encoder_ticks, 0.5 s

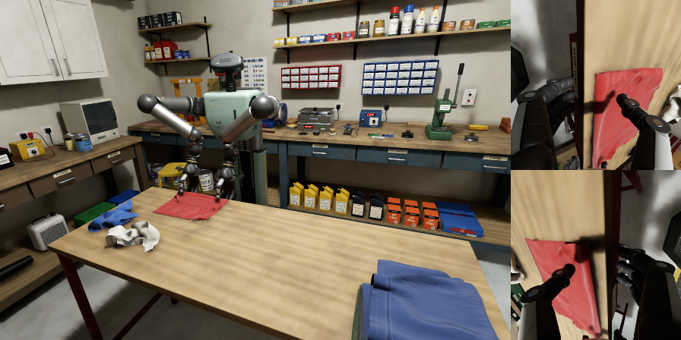R joints 105 13 -129 130 -64 -38 23, 450 -93 852, 50 1 -87, -87 -1 -50, 64, tips 0 -41 145, 23 40 146, 0 40 147, -23 40 147. L joints 104 22 -128 133 -65 -41 17, 449 129 856, 50 -1 -87, 87 0 50, 64, tips 0 41 145, 23 -40 146, 0 -40 147, -23 -40 146. Torso joints 716. Base. Camera 1435 801 1463, -83 -41 -37, -42 91 -5
3244,2197,583,3527,1316,1619,2307,64,0,-41,145,23,40,146,0,40,147,-23,40,147,3228,2302,590,3565,1310,1579,2238,64,0,41,145,23,-40,146,0,-40,147,-23,-40,146,716,0,0,2048

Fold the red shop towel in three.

3227,2198,574,3509,1330,1607,2286,64,0,-41,145,23,40,146,0,40,147,-23,39,147,3191,2316,602,3547,1305,1562,2215,64,0,41,145,23,-39,147,0,-40,147,-23,-40,147,718,0,0,2048
